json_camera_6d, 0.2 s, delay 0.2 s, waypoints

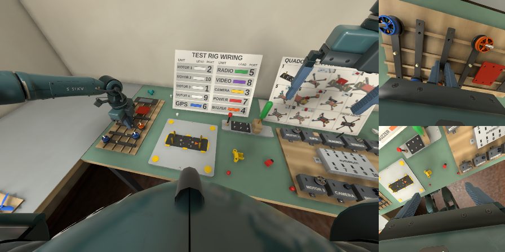R 285 -56 269, 1 67 74, 90 31 -29, 110. L -285 -6 611, 0 67 75, 21 -73 65, 13. Base. Head 0 48. Camera 477, 0 -67 -74
{"right": {"position": [0.285, -0.056, 0.269], "rotation": [0.427, -0.674, 0.602, 0.904, 0.312, -0.291], "gripper": 0.110}, "left": {"position": [-0.285, -0.006, 0.611], "rotation": [-0.977, -0.161, 0.139, 0.213, -0.728, 0.651], "gripper": 0.013}, "base": [0.000, 0.000, 0.000], "head": [0.001, 0.837]}

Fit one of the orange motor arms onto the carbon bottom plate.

{"right": {"position": [0.284, -0.056, 0.269], "rotation": [0.423, -0.676, 0.603, 0.906, 0.309, -0.289], "gripper": 0.110}, "left": {"position": [-0.258, -0.024, 0.572], "rotation": [-0.976, -0.166, 0.142, 0.218, -0.729, 0.649], "gripper": 0.000}, "base": [0.000, 0.000, 0.000], "head": [-0.001, 0.833]}
